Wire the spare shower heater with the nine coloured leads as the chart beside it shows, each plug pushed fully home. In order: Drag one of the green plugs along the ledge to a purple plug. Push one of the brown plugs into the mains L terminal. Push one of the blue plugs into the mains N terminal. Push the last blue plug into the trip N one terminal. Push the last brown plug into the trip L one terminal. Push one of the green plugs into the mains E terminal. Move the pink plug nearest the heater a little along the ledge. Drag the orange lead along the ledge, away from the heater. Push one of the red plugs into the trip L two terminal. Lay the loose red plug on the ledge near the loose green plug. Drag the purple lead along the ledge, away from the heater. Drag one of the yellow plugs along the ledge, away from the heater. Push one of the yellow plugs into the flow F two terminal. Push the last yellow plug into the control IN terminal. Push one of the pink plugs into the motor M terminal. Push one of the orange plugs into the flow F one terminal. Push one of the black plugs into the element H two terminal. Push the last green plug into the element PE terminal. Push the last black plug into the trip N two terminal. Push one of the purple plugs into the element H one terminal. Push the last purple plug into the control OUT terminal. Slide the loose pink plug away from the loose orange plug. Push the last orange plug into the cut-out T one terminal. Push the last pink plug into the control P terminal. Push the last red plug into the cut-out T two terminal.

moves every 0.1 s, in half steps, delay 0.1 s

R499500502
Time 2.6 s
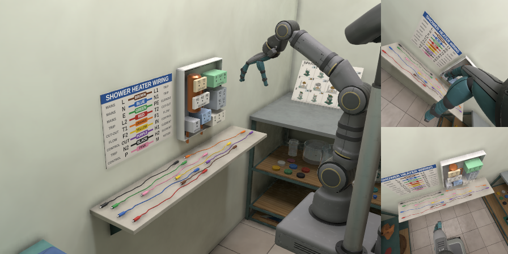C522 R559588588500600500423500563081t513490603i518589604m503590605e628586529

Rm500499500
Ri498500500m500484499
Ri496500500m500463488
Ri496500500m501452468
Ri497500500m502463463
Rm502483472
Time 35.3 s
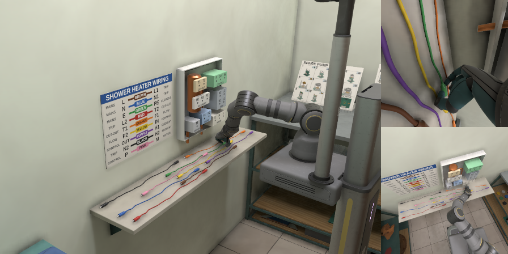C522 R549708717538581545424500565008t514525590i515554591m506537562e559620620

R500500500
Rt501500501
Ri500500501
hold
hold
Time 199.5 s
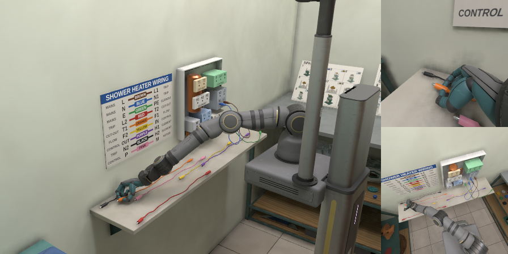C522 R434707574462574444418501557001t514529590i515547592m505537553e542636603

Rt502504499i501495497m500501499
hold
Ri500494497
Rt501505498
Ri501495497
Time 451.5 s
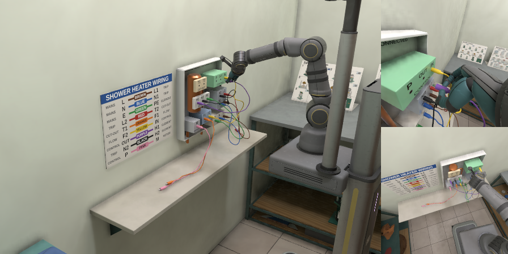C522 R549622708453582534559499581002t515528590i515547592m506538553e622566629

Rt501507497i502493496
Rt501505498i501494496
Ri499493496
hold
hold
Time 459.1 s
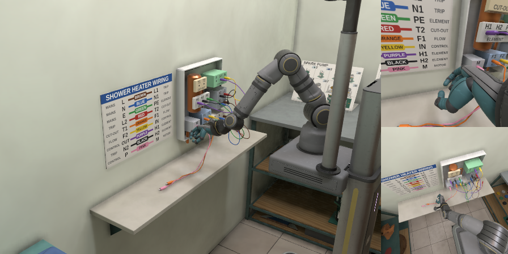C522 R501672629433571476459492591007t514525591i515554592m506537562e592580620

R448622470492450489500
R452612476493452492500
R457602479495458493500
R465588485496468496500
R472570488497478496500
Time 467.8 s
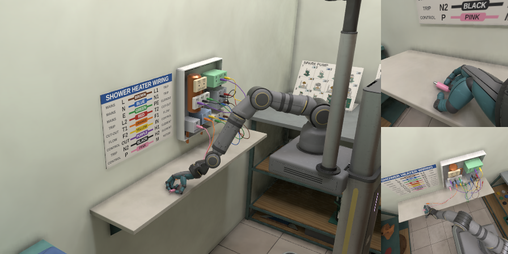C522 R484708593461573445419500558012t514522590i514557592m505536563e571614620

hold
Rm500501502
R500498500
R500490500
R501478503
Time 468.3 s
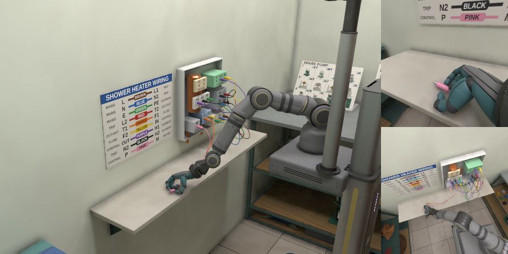C522 R484708593461573445419500558013t514522590i514557592m505537564e572614620

R502466505m501500501
R503464521500504500500m501500499
R504470542500510500500m500500498
R505482563500516500500
R507490577500518500500
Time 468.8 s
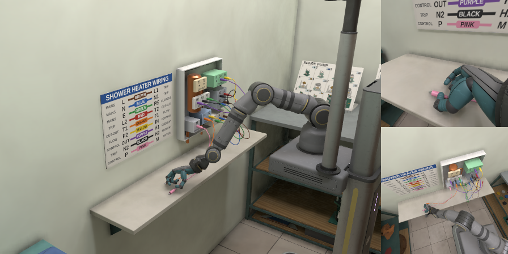C522 R485702597458573446421500561013t514522590i514557592m505537563e573608621

R508494582500520500500
R509496585500520500500e505488518
R509498580500520500500e504490515
R507498571500516500500e503494513
R505500554500512500500e501498512
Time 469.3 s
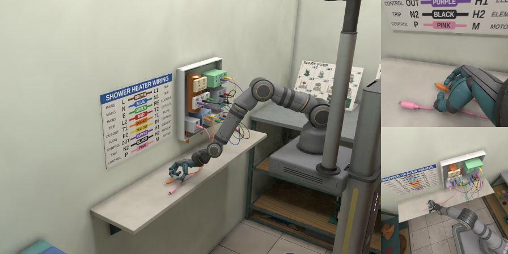C522 R486702613452573452429500571013t514522590i514557592m505537562e574606625

R504500533
hold
hold
R501498503
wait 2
R486506493500510500500
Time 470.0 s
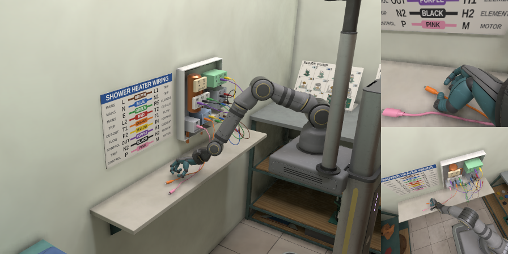C522 R486702617450573454432500573013t514522590i514557592m505537562e574606626

R472514484500518500500
R467522477500520500500
R470524479499516502500
R478524485
R487524491
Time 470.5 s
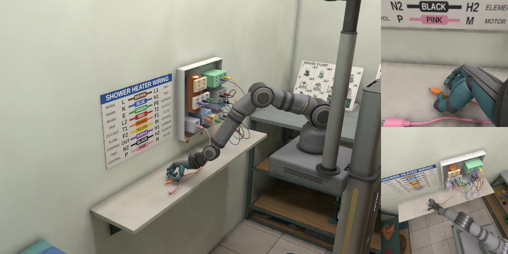C522 R481706614446573458439500579013t514522590i514557592m505537562e572612618

R493520496
R496514498500502500500
R500508500
hold
hold
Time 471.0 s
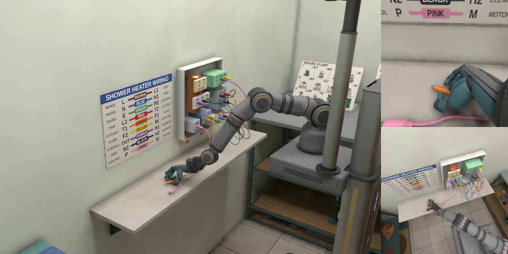C522 R479708613445573459440500580012t514522590i514557592m505537562e571615617

hold
hold
R502504501
R502506501
Ri500500499
hold
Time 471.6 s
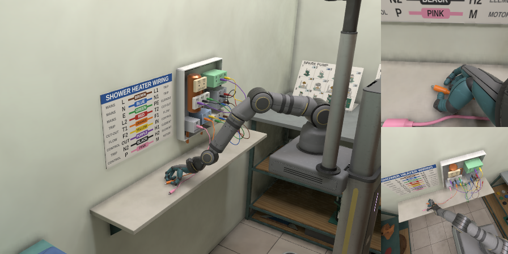C522 R479708613445573459440500580012t514522590i515557592m505537562e571615616

hold
Ri499500500
Rt499500501i499500501
hold
hold
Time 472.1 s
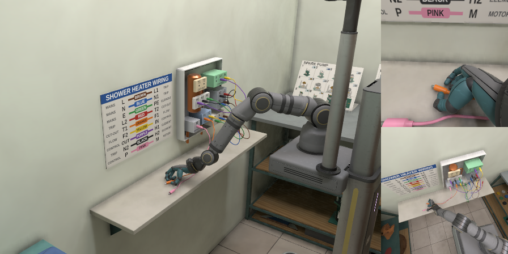C522 R480709613445573459440500580012t515522590i514557591m505537562e571615616

Rt500503501i500498501
Rt500505500i501496500
hold
Ri500495500
Ri500496501
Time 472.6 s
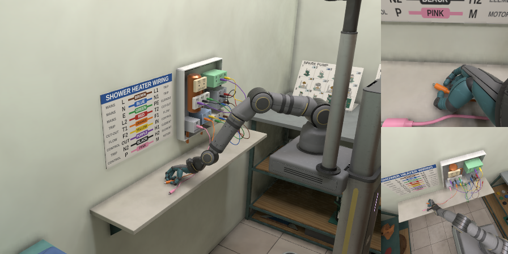C522 R480709613445573459440500580007t516526590i515553591m505537562e571615616

Ri500496501
Rt499502500i500495500
Rt499497500i500495500
Rt499501499i500498499
Rt500506496i501494496m500500498
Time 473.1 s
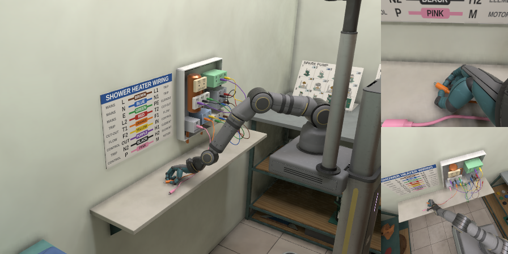C522 R479709613445573459440500580005t515526591i515549592m505537562e571615616

Rt501512494i502491494m500500497
hold
Rt501511495i502490495m500500497
Rt501511496
Rm500500497
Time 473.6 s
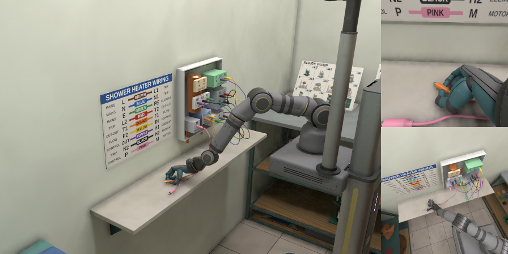C522 R480709613445573459440500580002t515528589i516548590m505538559e571615616

hold
hold
Rm500500498
R499500502
R501488503
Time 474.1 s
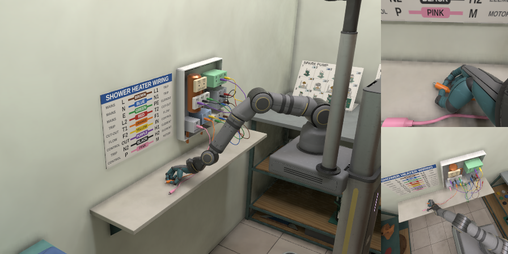C522 R480709613445573459440500580002t515529589i516548591m505538556e571615616

R503472504500500500500t501511496i502489494m500500498
R508448506500504500500t501509497i501490495
R518426513501510503500t500505498i501494497m500500498
R534412521501522503500t500504499
R552404530502534505500
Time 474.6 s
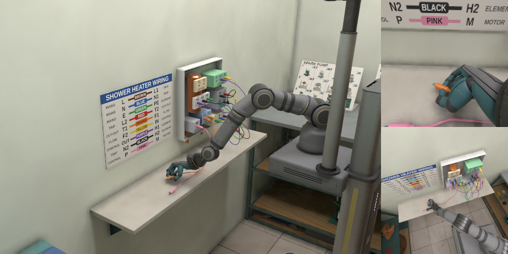C522 R481701614444573461443500582002t514529589i515548592m505538553e574606615

R565400536502544505500t501506498i501493496
R573398543504550504500t502508496i502492495
R574396548504552502500t502509496i502491495
R574394550504552502500t502510495i502490494
R571390551502550501500t502511495i502489493
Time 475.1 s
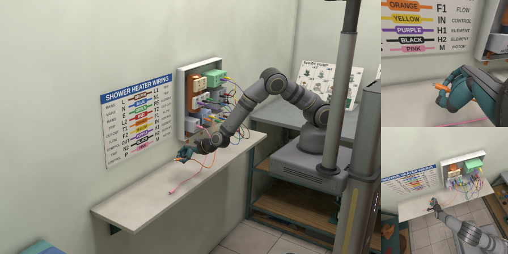C522 R493681622432571481469496595001t514529589i516548592m505538553e586589609

R568388552503548499500
R566386551501546498500t502511495i503488493
R563384549499544497500
R559384552500542496500
R558384553498542495500
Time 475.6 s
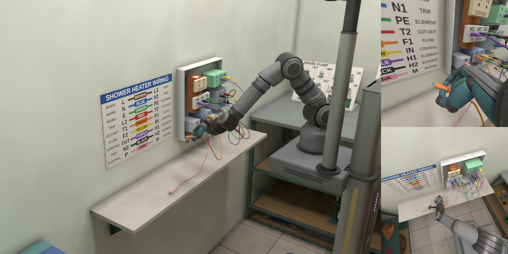C522 R505659632430571502499496600001t515529589i515548591m505538553e600576613

R554384558498542495500
R552386562496542494500
R548388570495544491500
R543392579494544490500
R539398588492546489500
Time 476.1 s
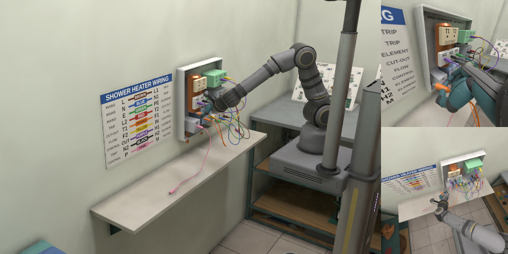C522 R516637644436574520527497596001t515529589i515548591m505538553e611570618

R533408596492546489500
R525424597492542489500
R516440595491536491500t501510496i502490495
R506462583493526492500t501506498i501494497
R498478571494518495500t501505499
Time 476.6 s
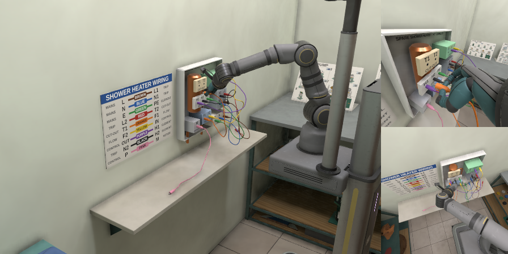C522 R521621663448579532552499585001t515529589i515548592m505538553e610570622

R497492547497510496500t501506498i501493496
Rt501505498i501494497
R499498511
hold
hold
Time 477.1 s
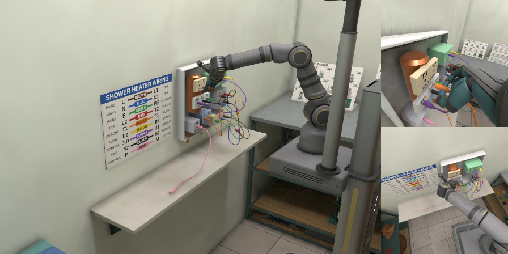C522 R521620670452581534558500582002t515529590i515548592m505538553e607571623

hold
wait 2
R496498504
R492498507501498503500
R488498510503498504500
R488496512503496504500
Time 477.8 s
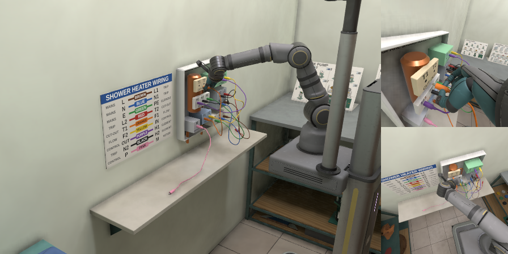C522 R520619670452581534557500582002t515529590i515548592m505538553e607571623

R488498512
R488498510501498503500
R488500510
R489500508
R490500511
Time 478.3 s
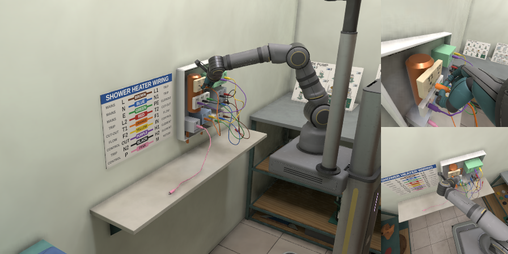C522 R518619672450579534556500583002t515529590i515548592m505538553e605572623

R490498511
hold
Rt501506497i501493496
Rt502508497i502492495
Rt502509497i502491495
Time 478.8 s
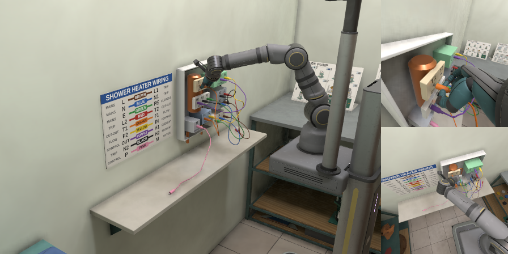C522 R516619673449579534556500583002t514529589i515548592m505538553e604573623

Rt502510496i502490494
Rt503511495i502489493
R496502504t503514493i502486491
R493502505500506500500t504517491i504484489
R490502506500512500500i504483489e475514492
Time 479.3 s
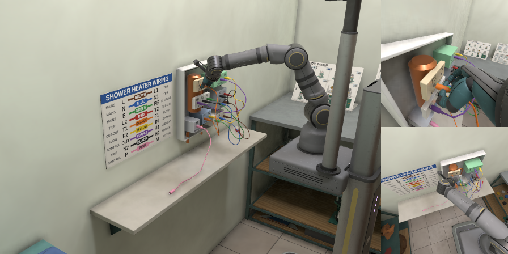C522 R516619673450579534556500583001t514529589i516548592m505538553e604573623

R488500507500514500500i504483488
R487502509500514500500t504517490
R488502512500512500500
R486502511
R488502512498506499500
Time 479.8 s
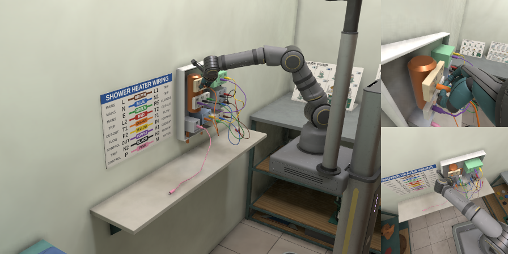C522 R515619673453579539563500578001t513530589i515548591m505538553e599575622

hold
hold
R496500507500500500500
hold
hold
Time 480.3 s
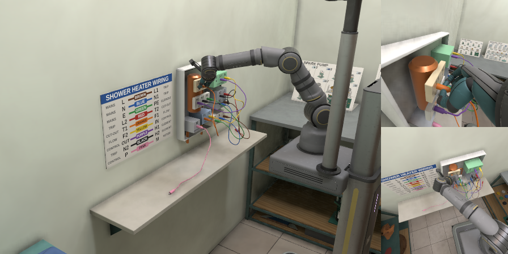C522 R515619674453579539564500577001t513530589i515548591m505538553e598576622

R497500505t504513494i503486492
R498498504t501505498i501495498
Rt500499500i500501500
R499498502t500499500
R502492501t500498500i500501499
R506484496t501497500i500502500
R512474493i500502499
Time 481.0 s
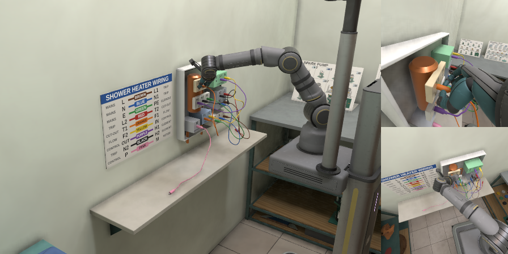C522 R515618674453579539564500576004t513528589i515550592m505538553e599576622

R516468490t500498500
R513474491t501500501i500502500m500499504
Rt501500501m500500505
Rm500500505
Rm500500505
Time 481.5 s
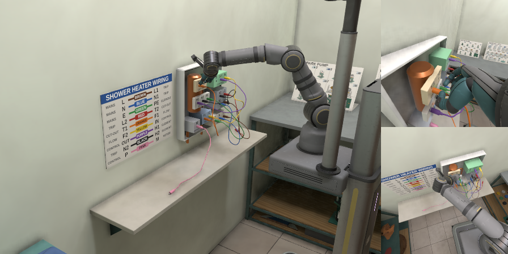C522 R517614672453579539564500577007t514526590i515553592m505537557e601574622

Rm500499504
Rm500499504
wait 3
R503500504
hold
hold
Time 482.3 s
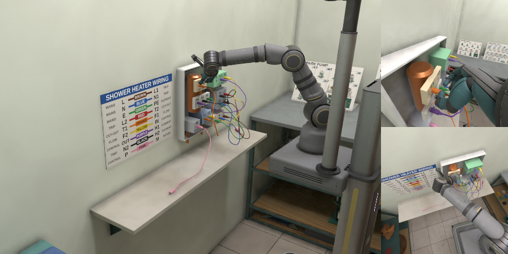C522 R517614672454579539564500577006t514526590i515553592m505536562e601574622

R501500503
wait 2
R504488484504492502500
R505476467507484504500
R501474445511474505500
R492484431514466507500
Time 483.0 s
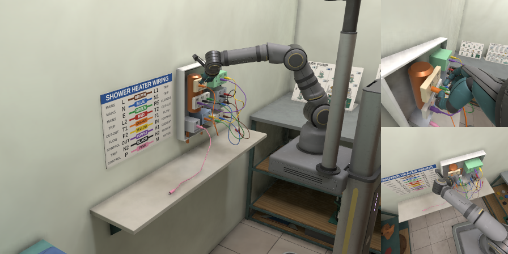C522 R517611668450577539559498581006t514526590i515553592m505536562e605572621

R477504420515458510500
R466522412514454512500
R457540407513452513500
R451554404512452512500
R448570403510450512500
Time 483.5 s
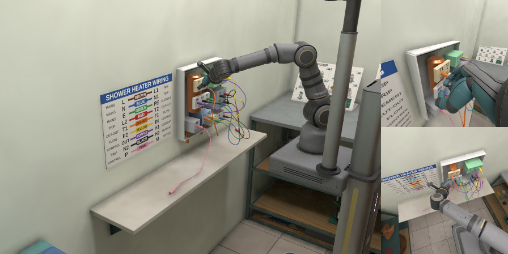C522 R510615650434570529533493594006t514526590i515553592m505536562e610570618

R447582405508450511500
R452596407505450509500
R459604413503450508500
R467614419500450504500e470518474
R473620424499450502500
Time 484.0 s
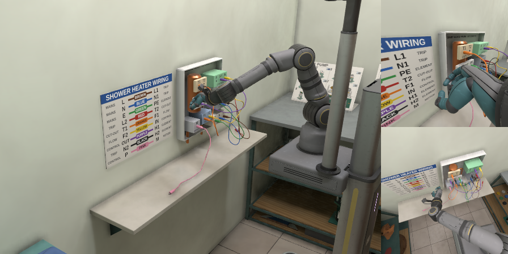C522 R500633631424564508501490599006t514526590i515553592m505536562e606572615

R481624430498450499500
R485628435499450497500
R491632442498450495500
R494634445500450491500
R494634453499450488500
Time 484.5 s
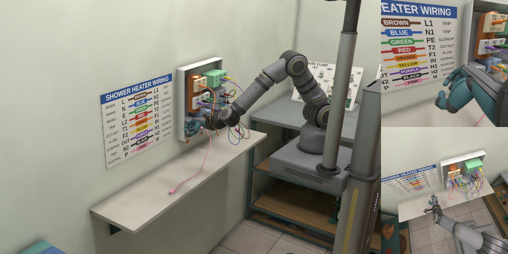C522 R497658617427566482468490594006t514526590i515553592m505536562e597578610

R495630460499450488500
R494624468499450488500
R492616471497450487500
R487604476497450487500
R485594481496450489500
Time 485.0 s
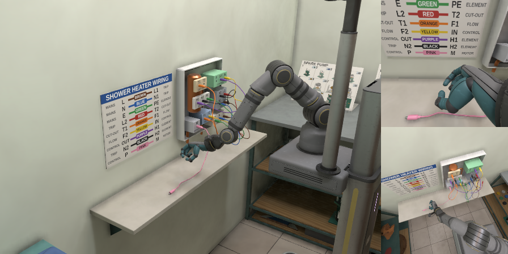C522 R496683609443572460438494578006t514526590i515553592m505536562e585589613

R480582486495454491500
R478570489496458494500
R479560492496466496500
R482552491497474496500
R487534496
